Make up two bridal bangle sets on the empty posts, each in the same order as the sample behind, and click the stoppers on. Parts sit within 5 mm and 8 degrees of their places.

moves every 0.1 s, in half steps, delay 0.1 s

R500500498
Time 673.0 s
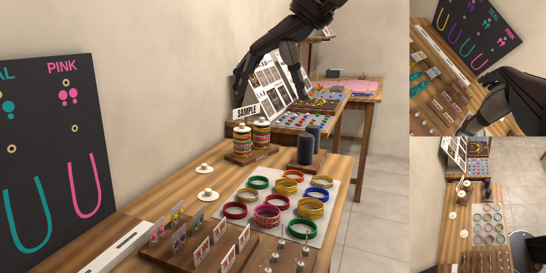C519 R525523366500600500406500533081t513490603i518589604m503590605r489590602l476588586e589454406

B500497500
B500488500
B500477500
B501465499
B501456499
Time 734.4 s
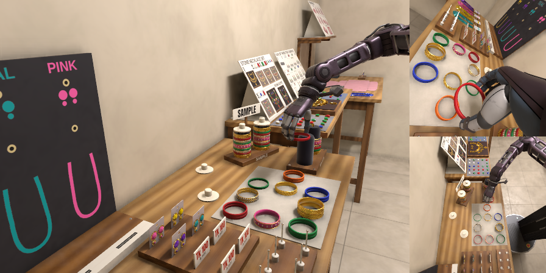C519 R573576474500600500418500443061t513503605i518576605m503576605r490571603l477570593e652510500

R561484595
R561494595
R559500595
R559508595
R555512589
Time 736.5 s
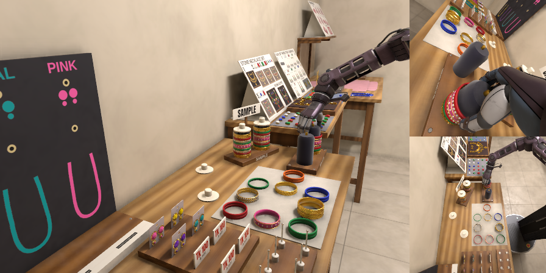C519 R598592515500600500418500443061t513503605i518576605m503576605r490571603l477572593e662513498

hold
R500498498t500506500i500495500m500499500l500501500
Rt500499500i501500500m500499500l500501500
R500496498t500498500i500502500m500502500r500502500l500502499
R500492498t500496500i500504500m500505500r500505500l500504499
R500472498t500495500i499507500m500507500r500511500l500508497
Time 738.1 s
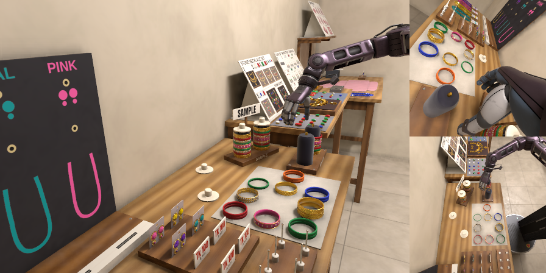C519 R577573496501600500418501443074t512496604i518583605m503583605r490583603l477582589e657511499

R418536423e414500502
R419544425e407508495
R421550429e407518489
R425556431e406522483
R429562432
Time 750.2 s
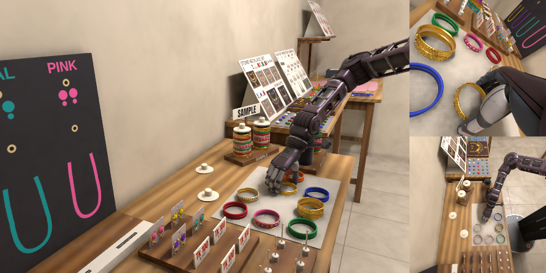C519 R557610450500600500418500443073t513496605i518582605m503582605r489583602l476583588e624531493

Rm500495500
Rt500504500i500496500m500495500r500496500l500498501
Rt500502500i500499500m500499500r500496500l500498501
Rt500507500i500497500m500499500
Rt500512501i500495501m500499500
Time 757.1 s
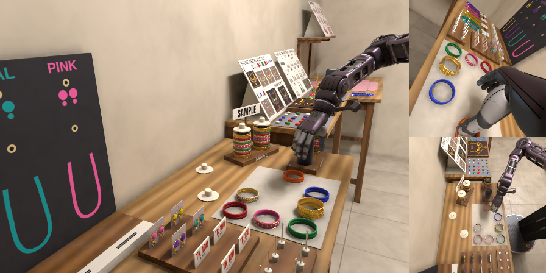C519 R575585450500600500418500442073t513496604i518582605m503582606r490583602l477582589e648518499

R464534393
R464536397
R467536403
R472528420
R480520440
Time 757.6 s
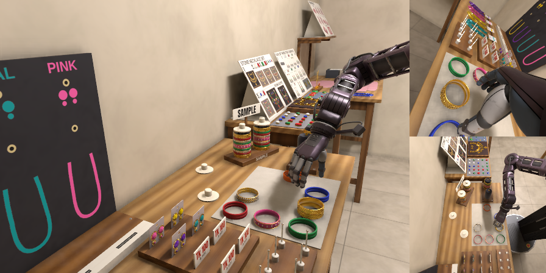C519 R567594425500600500418500443073t513496604i518582605m503582606r490583602l477582589e625533493

R489512467
hold
hold
hold
hold
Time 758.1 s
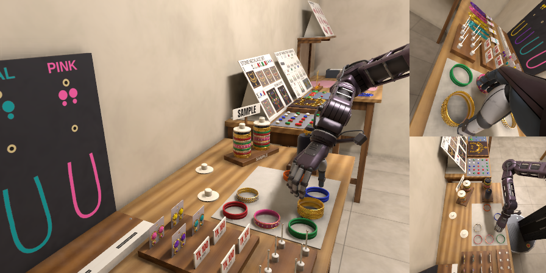C519 R565596419500600500418500443073t513496604i518582605m503582606r490583602l477582589e619538488

hold
R502500500
hold
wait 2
R500524498
R502546500
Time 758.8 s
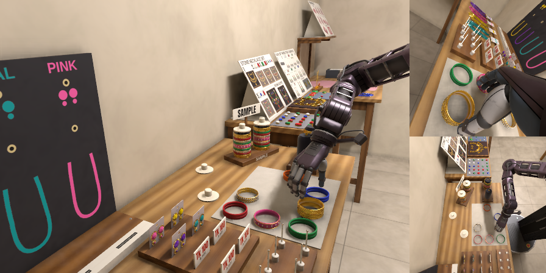C519 R565596419500600500418500443073t513496604i518582605m503582606r490583602l477582589e620538488

R502556500
R502546500
R502528498
hold
hold
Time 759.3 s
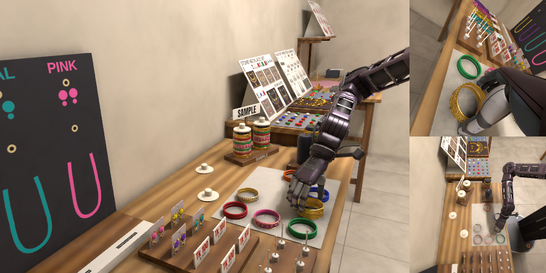C519 R565606420500600500418500443073t513496604i518582605m503582606r490583602l477582589e621544486

hold
Rt500505500i500495500m500496500r500495500l500496502
hold
Rt500505500i500495500m500496500r500495500l500496502
Rt500505500i500496500m500495500r500495500l500497501
Rt500501500i500499500m500499500r500495500l500497501
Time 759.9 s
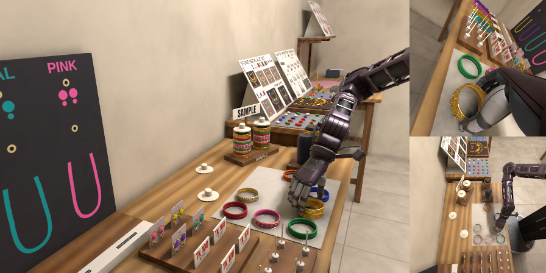C519 R565607420500600500418500443065t513501604i518578605m503579606r490578602l477578591e621544486

Rt500505501i500497501l500497501
Rt500510501i500495501m501500500
Rt500513501i500493501m500498500
R500488500t501512500i500492500e496488504
R500470502e497476512
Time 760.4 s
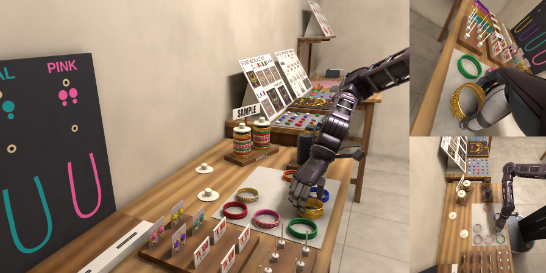C519 R565606420500600500418500443061t512504605i518578606m503577606r490573602l477575592e621544486

R504448518t501510500
R512432539
R518426563
R521428576
R524434584
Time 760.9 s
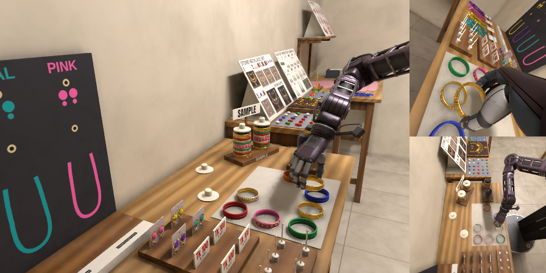C519 R568592429500600500418500443061t513504605i518578605m503577606r490573602l477575592e625533492

R524442588
R525450592
R525456594
R527462596
R528468600
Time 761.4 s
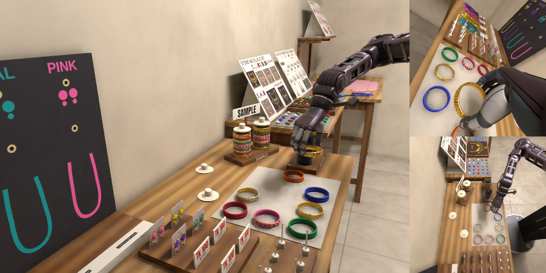C519 R574579452500600500418500443061t513504605i518578605m503577606r490573602l477575592e645518499

R528474602
R528482604
R528490602
R528498600
R524502588
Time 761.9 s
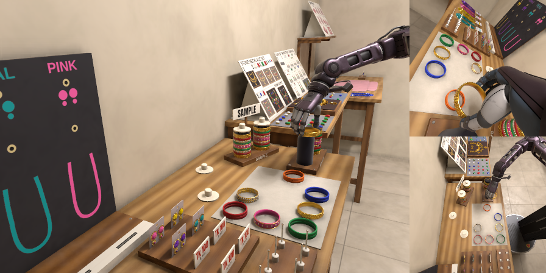C519 R581574478500600500418500443061t513504605i518578605m503577606r490573602l477575592e661512498

R518506567
R512506543
R504502518
hold
hold
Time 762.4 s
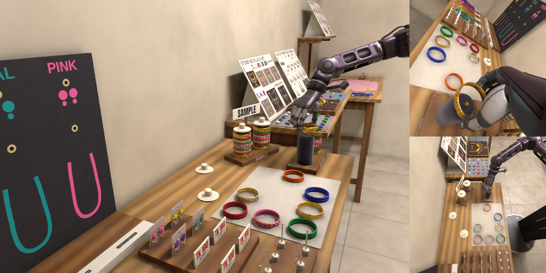C519 R584575490500600500418500443061t513504605i518578605m503577606r490573602l477575592e664511498

hold
hold
R500518498
R500538500
R500556500
R500560500
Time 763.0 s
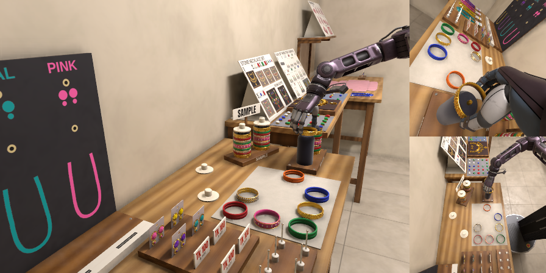C519 R584580491500600500418500443061t513504605i518578605m503577606r490573602l477575592e663512498

R500564498
R500560498
R500552498
R500540500i499491501m501498500
R500522498
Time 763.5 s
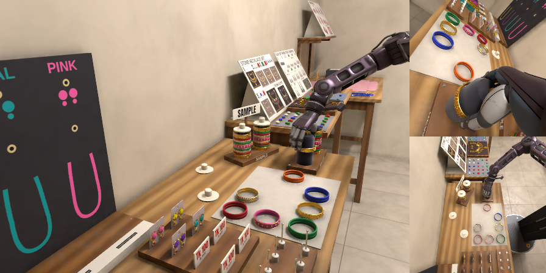C519 R584595491500600500418500443061t513504605i518578605m503577606r490573602l477575592e658517498

hold
hold
Rt500507500i499493500
R500498498t500502500i500498500m500499500
R500496498t500499500i500501500m500501500r500501500l500501500
R500492498t500497500i500504500m500504500r500504500l500503499
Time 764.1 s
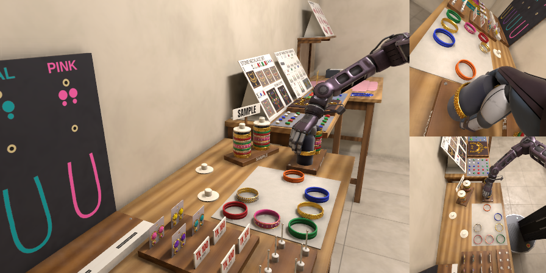C519 R584597491500600500418500443062t513503605i517578605m504577606r490573602l477575592e657518498

R500472498t500497500i500504500m500505500r500505500l500504499
R500448498t500497500
R497420494t500497500i500500501r500506500l500506498
R489406487t500497500i500499500r500505500
R469416467i500499500
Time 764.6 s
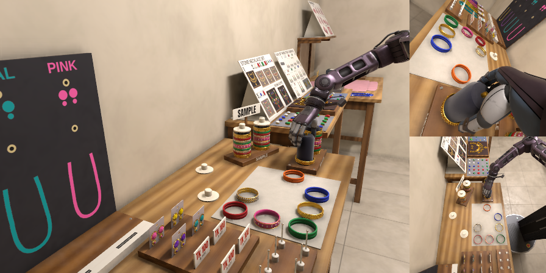C519 R584588491500600500418500443071t513499605i518583605m504582606r490579602l477579590e661515498

R447442447e471494507
R427474427t500499500i500501500e441502510
R416494418e418508508
R413510414e406516503
R415518414e403516497
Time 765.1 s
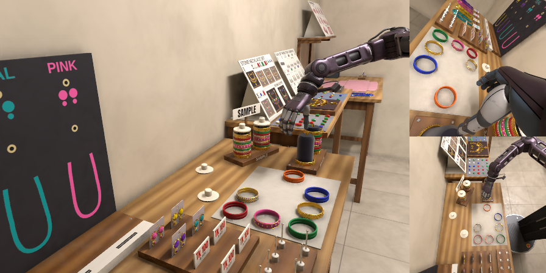C519 R571575477500600500418500443073t512496605i518582606m504582606r490583602l477581589e652513499

R417524411
R417528413
R417534413
R418536415
R418538415e402526459
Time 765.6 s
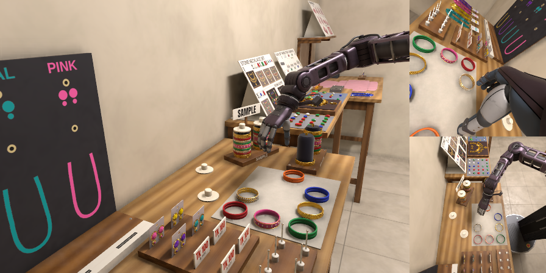C519 R550581457501600500418501443073t512496605i518582606m504582606r490583602l477582589e626519496

R418538417e401526449
R418540417
R420542417
R422544419
R427542425
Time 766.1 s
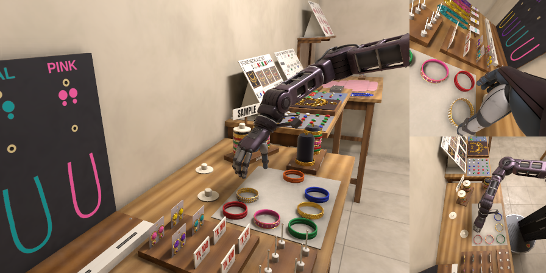C519 R530591436501600500418501442073t512496605i518582606m504582606r490583602l477582589e602526483

R438534436
R453526452
R475514474
R493506491
hold
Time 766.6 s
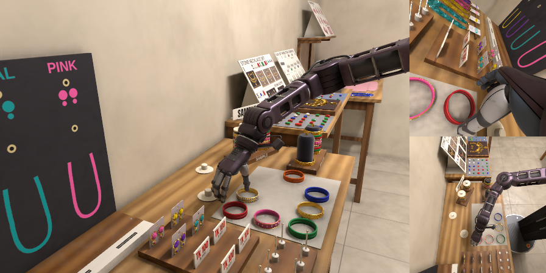C519 R516599422501600500418501442073t512496605i518582606m504582606r490583602l477582589e589533467

hold
hold
R500522500
R500546500e499520486
R502554500
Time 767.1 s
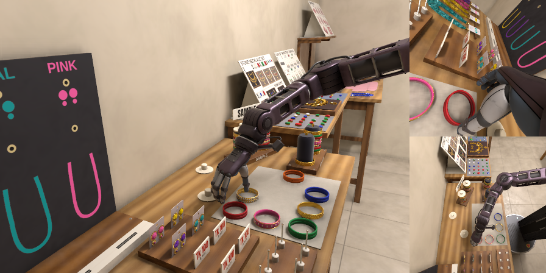C519 R516600423500600500418500443073t512496605i518582606m504582606r490583602l477582589e589534467

R502546498
R502526498
R502510498
hold
hold
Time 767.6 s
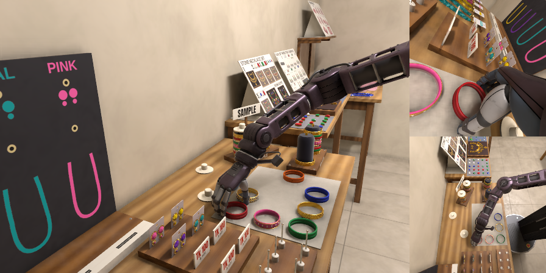C519 R516610423500600500418500443073t512496605i518582606m504582606r490583602l477582589e589539464

Rt500504500i500496500m500496500r500495500l500495502
hold
Rm500496500r500495500
Rt500503500i500497500m500496500r500496500
Rt500503500i500497500m500496500
Rt500503500i500496500
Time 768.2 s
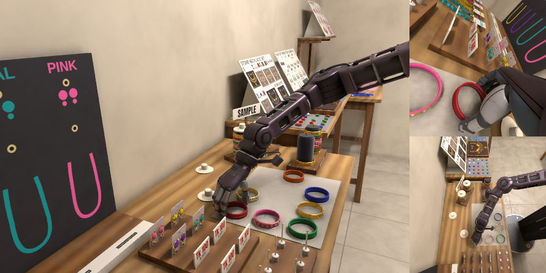C519 R516610423500600500418500443065t513500605i518578606m504578606r490577602l477575592e589538464

Rt500501500i500501500m499500500r500497500l500499500
Rt500506500i500498500m500500499
Rt500511501i500496501m500498500
Rt500511501i500494501
R504488500t501511500i500492500m500495500r500498500l499501499
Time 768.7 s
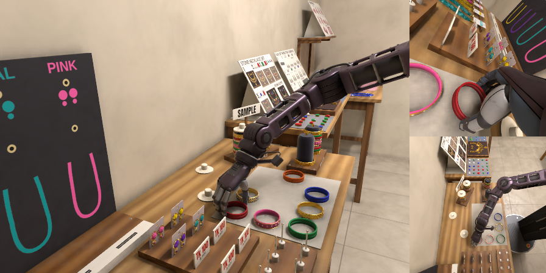C519 R516610423500600500418500443062t512502605i518578606m503576605r490573602l478572593e589538464

R508468503l499501499
R522446518
R542434540
R562432560
R573434569e570450584
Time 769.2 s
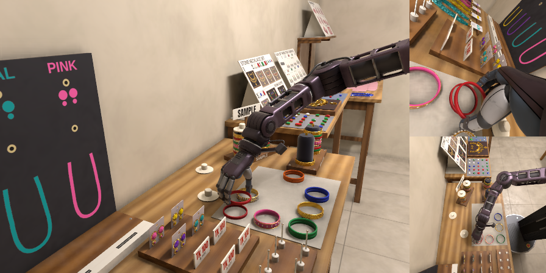C519 R520601427500600500418500443060t513503605i518577605m503575605r490571602l478570593e592533472

R577438573e580450579
R579442575
R581448575
R584452576
R584454578
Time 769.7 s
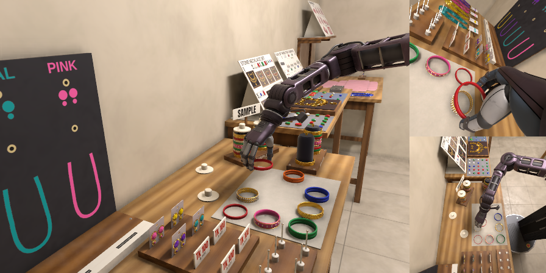C519 R538586445499600500418500443060t513503605i518577605m503575605r490571602l478570593e612522490

R584458578
R584462582
R586466582
R586472582
R588480584
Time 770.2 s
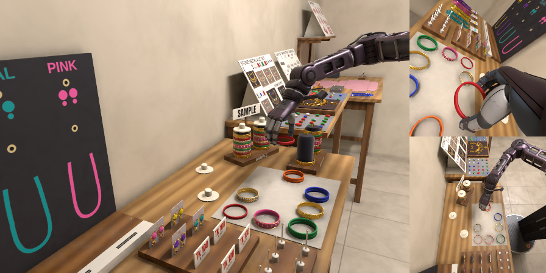C519 R559576465499600500418500443060t513503605i518577605m503575605r490571602l477570593e638516499

R586490584
R586502582
R575512571
R558518557
R535516535
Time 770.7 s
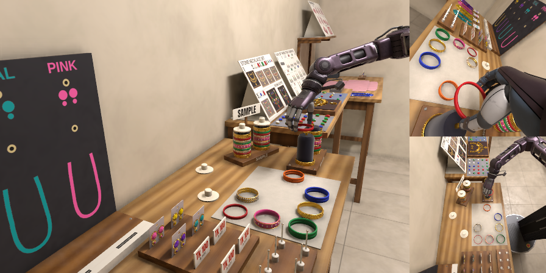C519 R580575486499600500418500443060t513503605i518577605m503575605r490571602l477571593e661512498

R515510515
R504502504
R500500498
hold
hold
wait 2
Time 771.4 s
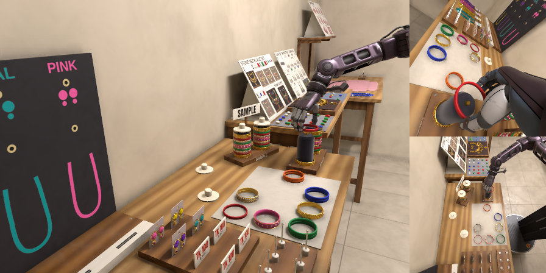C519 R584577491500600500418500443060t513503605i518577605m503575605r490571602l477571593e664512498

R498498496
hold
hold
hold
R500518498
R498538498
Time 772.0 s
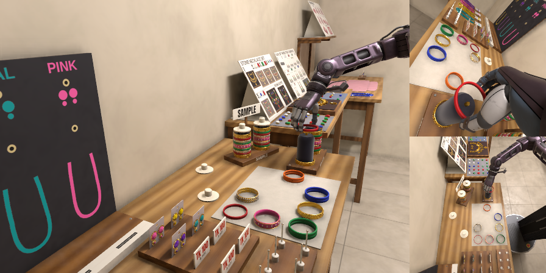C519 R584577490500600500418500443060t513503605i518577605m503575605r490571602l477571593e664512498

R498554498
R498556498
R500558498
R500556498
R500550496t502513500i499491500m500497500r499498500l500499499e480512502
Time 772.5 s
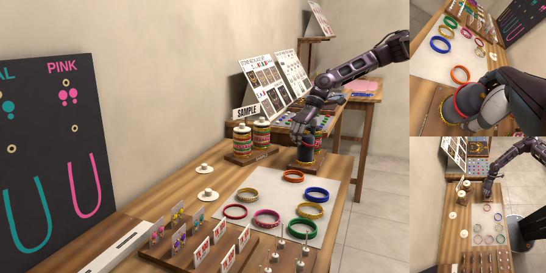C519 R584590491500600500418500443056t512505605i518574605m503572605r490571602l477571593e660515498

R498538496t501509500m500497500r499496500l500497499e482508502
R498520498t501506500i500496500m500498500e490502501
Rt500504500i500498500r500497500
Rt500503500m500501500
Rt500502500i500499500
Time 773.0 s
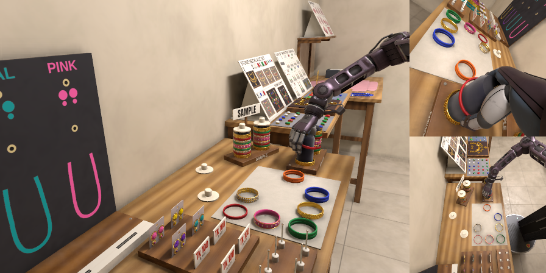C519 R584597490500600500418500443053t513506605i517572605m503570605r489567602l477568592e656517499

Rt500502500
Rt500501500i500499500
R500498498t500501500i500499500m500499500
R500496498t500498500i500502500m500502500r500503500l500502500
Rt500496500i500505500m500504500r500505500l500504500
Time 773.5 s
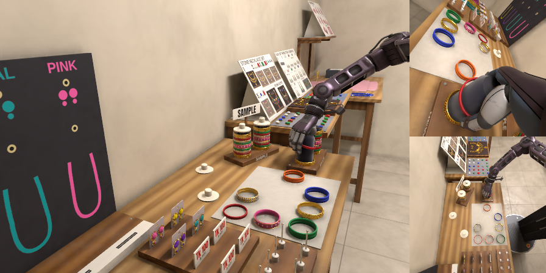C519 R584597490500600500418500443054t513505604i518573605m503570605r489567602l477568592e656517499

R500484496t500490500i500511500m500512500r500515500l500510498
R500464496t500491500i500509500l500510498
R500438496t500495500i500505500r500510500
R498418496
R485414485t500501500i500499500l500503499
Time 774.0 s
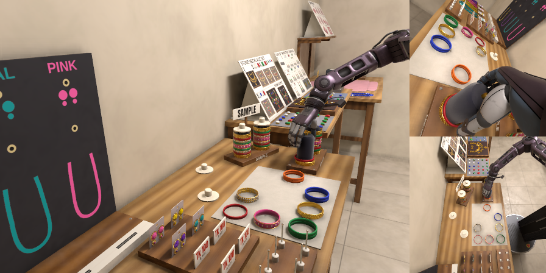C519 R584588490500600500418500443075t513495604i518583605m503582605r489582602l477580590e659515498

R465428469t500501500
R443452451
R426478435
R417498428
R414512424e410512503
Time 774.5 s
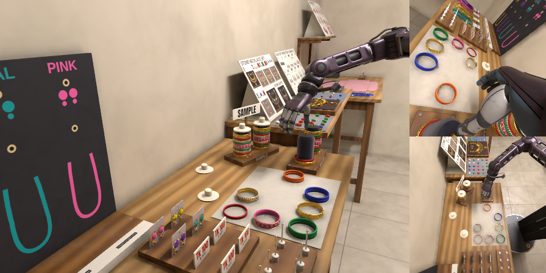C519 R572576480500600500418500443073t513496605i518582605m503582605r489582602l477582589e655513499

R415522426e405512497
R417530426e401516489
R419534427e404520483
R421540429
R423544431
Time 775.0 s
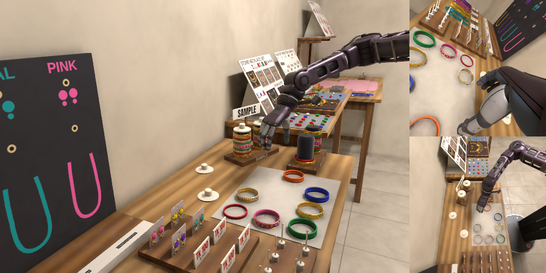C519 R551582462501600500418500443073t513496605i518582605m503582605r489582602l477582589e631517498

R425548431
R425552433
R428554435
R436548444
R454540456
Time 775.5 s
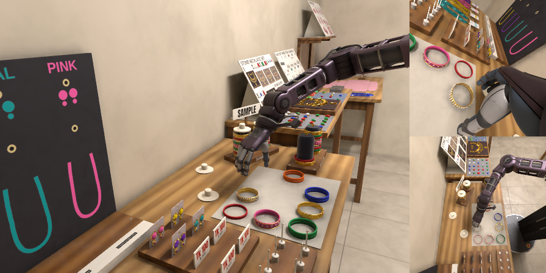C519 R532594446501600500418501442073t513496605i518582605m503582605r489582602l477582589e608525487

R471526473
R489512487e485504487
hold
hold
hold
